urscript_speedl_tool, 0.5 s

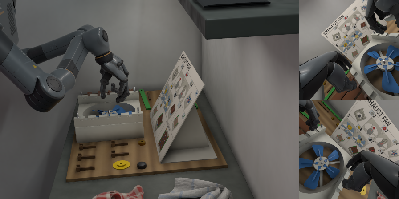R -172 569 1531, -32 94 -13, 94 34 9, 38, tips 17 19 123, 26 74 125, 6 74 125, -13 41 66. L -177 581 1739, 1 100 0, -98 1 20, 43, tips 17 -17 124, 26 -77 125, 6 -77 124, -13 -40 67. Base. Camera 741, -2 36 93, 100 5 0

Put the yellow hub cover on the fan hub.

speedl(in_tool([0.000, 0.000, 0.000, 0.00, 0.00, 0.00]), a=5) # right
rq_move(108) # right
set_thumb([-0.001, -0.050, 0.000]) # right
set_index([0.004, 0.048, 0.001]) # right
set_middle([0.000, -0.061, -0.065]) # right
set_ring([0.000, 0.000, 0.000]) # right
speedl(in_tool([0.000, 0.000, 0.000, 0.00, 0.00, 0.00]), a=5) # left
rq_move(139) # left
set_thumb([0.000, 0.000, 0.000]) # left
set_index([0.000, 0.000, 0.000]) # left
set_middle([0.000, 0.000, 0.000]) # left
set_ring([0.000, 0.000, 0.000]) # left
set_base([0.000, 0.000, 0.000])
